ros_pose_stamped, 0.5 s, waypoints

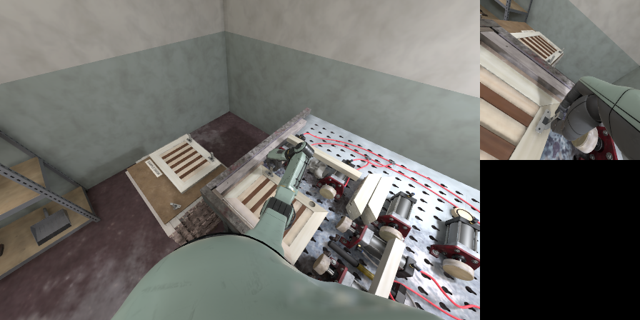R 623 -359 877, 2 1 -100, 86 51 3, 4, tips 20 38 148, 22 68 150, 8 54 76, -14 52 67. Base. Head -15 50. Camera 105 -20 1650, 62 -17 -77, -26 -97 0
pose: {position: {x: 0.6228, y: -0.3593, z: 0.8772}, orientation: {x: 0.496, y: 0.868, z: 0.011, w: 0.006}}
gripper: {position: 0.0038}
thumb: {thumb_x: 0.0202, thumb_y: 0.0384, thumb_z: 0.1484}
index: {index_x: 0.0217, index_y: 0.0685, index_z: 0.1504}
middle: {middle_x: 0.0082, middle_y: 0.0540, middle_z: 0.0759}
ring: {ring_x: -0.0139, ring_y: 0.0521, ring_z: 0.0670}
base: {forward: 0.0000, left: 0.0000, turn_left: 0.000}
head: {pan: -0.262, tilt: 0.874}

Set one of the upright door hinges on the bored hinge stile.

pose: {position: {x: 0.6243, y: -0.3581, z: 0.8696}, orientation: {x: 0.496, y: 0.869, z: 0.002, w: 0.002}}
gripper: {position: 0.0000}
thumb: {thumb_x: 0.0219, thumb_y: 0.0483, thumb_z: 0.1456}
index: {index_x: 0.0236, index_y: 0.0582, index_z: 0.1471}
middle: {middle_x: 0.0081, middle_y: 0.0531, middle_z: 0.0764}
ring: {ring_x: -0.0139, ring_y: 0.0522, ring_z: 0.0670}
